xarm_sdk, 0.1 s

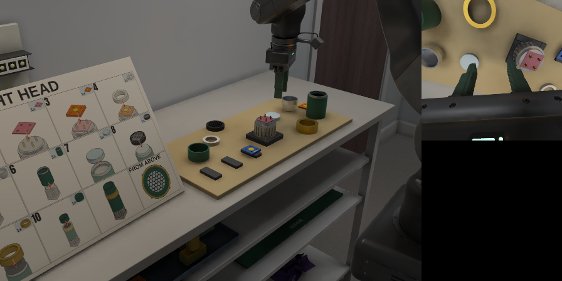R 565 -265 127, 0 0 -100, -31 95 0, 47. Base. Camera -36 760 560, 57 -69 -45, -77 -64 0
arm.set_servo_cartesian([565.3, -264.9, 127.3, 179.9, 0.3, -161.7])
arm.set_gripper_position(361)
base.move(0.0, 0.0, 0.0)

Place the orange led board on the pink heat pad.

arm.set_servo_cartesian([570.0, -322.0, 130.7, 179.8, 0.3, -143.2])
base.move(0.0, 0.1, 0.0)
